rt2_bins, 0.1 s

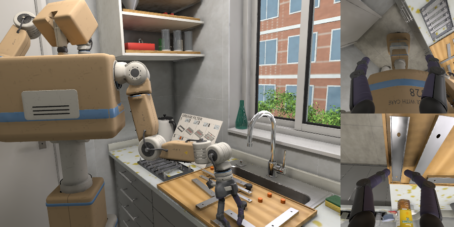R -215 -607 57, -24 -16 -96, 56 -83 0, 32, tips 0 -24 146, 0 24 146. L 284 14 504, 0 0 -100, 0 -100 0, 126, tips 0 75 146, 0 -74 147. Base. Camera -894 -419 552, 99 1 -17, 0 -100 -4

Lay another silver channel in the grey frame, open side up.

0 128 128 128 128 128 128 191 128 128 128 128 128 128 128 128 128 128 128 128 0 128 128 128 128 128 128 128 128 128
